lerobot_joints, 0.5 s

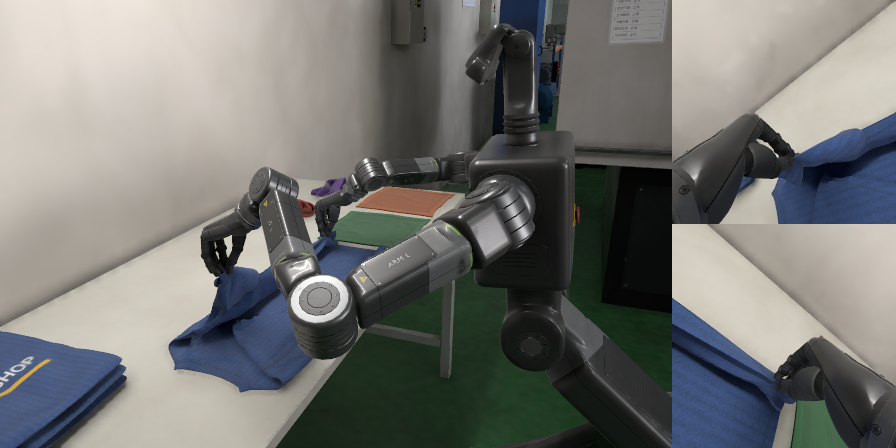R joints 67 54 -67 109 -143 67 -122, 566 -242 856, 15 0 -99, 99 -1 15, 0, tips 12 42 125, 21 53 126, 1 51 126, -12 47 122, -27 49 110. L joints 67 50 -48 110 43 -84 47, 566 248 953, 15 1 -99, -99 -3 -15, 0, tips 15 -39 125, 22 -50 126, 8 -50 126, -12 -47 122, -28 -49 109. Torso joints 230. Base. Camera -68 1110 1405, 38 -86 -33, -92 -40 -3
{"right_j1.pos": 67.4, "right_j2.pos": 53.9, "right_j3.pos": -66.8, "right_j4.pos": 108.8, "right_j5.pos": -143.1, "right_j6.pos": 67.4, "right_j7.pos": -122.1, "right_grip.pos": 0, "right_thumb_x.pos": 12.5, "right_thumb_y.pos": 41.7, "right_thumb_z.pos": 125.0, "right_index_x.pos": 21.3, "right_index_y.pos": 52.9, "right_index_z.pos": 126.2, "right_middle_x.pos": 1.1, "right_middle_y.pos": 51.1, "right_middle_z.pos": 126.2, "right_ring_x.pos": -12.5, "right_ring_y.pos": 47.1, "right_ring_z.pos": 121.8, "right_little_x.pos": -27.3, "right_little_y.pos": 49.4, "right_little_z.pos": 109.6, "left_j1.pos": 67.4, "left_j2.pos": 49.6, "left_j3.pos": -47.8, "left_j4.pos": 110.1, "left_j5.pos": 43.3, "left_j6.pos": -83.9, "left_j7.pos": 47.1, "left_grip.pos": 0, "left_thumb_x.pos": 15.0, "left_thumb_y.pos": -39.0, "left_thumb_z.pos": 125.4, "left_index_x.pos": 22.3, "left_index_y.pos": -50.3, "left_index_z.pos": 125.7, "left_middle_x.pos": 8.3, "left_middle_y.pos": -50.4, "left_middle_z.pos": 125.5, "left_ring_x.pos": -12.4, "left_ring_y.pos": -47.1, "left_ring_z.pos": 121.9, "left_little_x.pos": -27.6, "left_little_y.pos": -49.1, "left_little_z.pos": 109.5, "t1.pos": 229.8, "forward.pos": 0.0, "left.pos": 0.0, "turn_left.pos": 0.0}

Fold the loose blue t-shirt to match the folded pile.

{"right_j1.pos": 64.5, "right_j2.pos": 55.5, "right_j3.pos": -67.0, "right_j4.pos": 112.1, "right_j5.pos": -149.5, "right_j6.pos": 65.3, "right_j7.pos": -118.0, "right_grip.pos": 0, "right_thumb_x.pos": 21.3, "right_thumb_y.pos": 85.3, "right_thumb_z.pos": 99.7, "right_index_x.pos": 18.9, "right_index_y.pos": 28.7, "right_index_z.pos": 114.1, "right_middle_x.pos": 5.6, "right_middle_y.pos": 37.2, "right_middle_z.pos": 118.4, "right_ring_x.pos": -12.5, "right_ring_y.pos": 47.3, "right_ring_z.pos": 121.8, "right_little_x.pos": -27.2, "right_little_y.pos": 49.4, "right_little_z.pos": 109.6, "left_j1.pos": 59.5, "left_j2.pos": 51.4, "left_j3.pos": -50.0, "left_j4.pos": 122.5, "left_j5.pos": 30.8, "left_j6.pos": -93.3, "left_j7.pos": 66.0, "left_grip.pos": 0, "left_thumb_x.pos": 21.2, "left_thumb_y.pos": -84.1, "left_thumb_z.pos": 99.5, "left_index_x.pos": 18.1, "left_index_y.pos": -26.4, "left_index_z.pos": 113.9, "left_middle_x.pos": 4.6, "left_middle_y.pos": -37.6, "left_middle_z.pos": 118.4, "left_ring_x.pos": -12.4, "left_ring_y.pos": -47.4, "left_ring_z.pos": 121.9, "left_little_x.pos": -27.5, "left_little_y.pos": -49.1, "left_little_z.pos": 109.5, "t1.pos": 229.8, "forward.pos": 0.2, "left.pos": 0.0, "turn_left.pos": 0.0}
